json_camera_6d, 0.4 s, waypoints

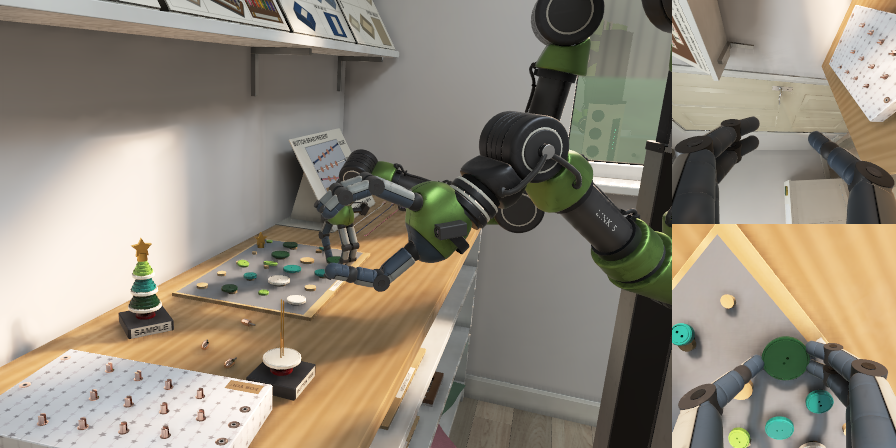R 1 81 1352, -4 96 27, 59 24 -77, 44, tips 0 -30 145, 12 31 147, -12 31 147. L -1 16 596, -96 16 -22, 9 95 29, 53, tips 0 35 145, 12 -35 146, -12 -35 146. Base. Camera 1265, 4 -96 -26
{"right": {"position": [0.001, 0.081, 1.352], "rotation": [0.807, -0.129, 0.577, 0.590, 0.236, -0.772], "gripper": 0.044, "thumb": [0.000, -0.030, 0.145], "index": [0.012, 0.031, 0.147], "middle": [-0.012, 0.031, 0.147]}, "left": {"position": [-0.001, 0.016, 0.596], "rotation": [-0.260, -0.263, 0.929, 0.090, 0.951, 0.294], "gripper": 0.053, "thumb": [0.000, 0.035, 0.145], "index": [0.012, -0.035, 0.146], "middle": [-0.012, -0.035, 0.146]}, "base": [0.000, 0.000, 0.000]}

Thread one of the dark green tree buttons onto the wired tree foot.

{"right": {"position": [-0.010, 0.066, 1.279], "rotation": [0.709, -0.157, 0.687, 0.704, 0.208, -0.679], "gripper": 0.029, "thumb": [0.000, -0.014, 0.141], "index": [0.012, 0.017, 0.144], "middle": [-0.012, 0.017, 0.144]}, "left": {"position": [0.000, 0.016, 0.596], "rotation": [-0.260, -0.263, 0.929, 0.090, 0.951, 0.295], "gripper": 0.053, "thumb": [0.000, 0.036, 0.145], "index": [0.012, -0.034, 0.146], "middle": [-0.012, -0.034, 0.146]}, "base": [0.000, 0.000, 0.000]}
